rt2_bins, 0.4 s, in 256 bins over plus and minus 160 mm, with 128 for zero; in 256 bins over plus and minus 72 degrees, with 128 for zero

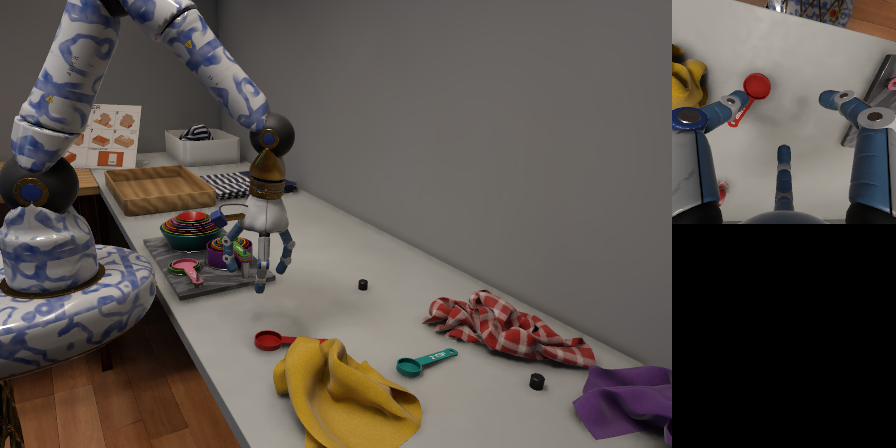R 377 -155 129, -8 6 -99, 33 94 3, 84, tips 0 -50 147, 43 25 147, -44 25 147. Base. Camera 67 -900 503, 51 80 -33, 85 -52 4

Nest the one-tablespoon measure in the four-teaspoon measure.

0 128 128 128 128 128 128 103 128 128 128 128 128 128 128 128 128 128 96 128
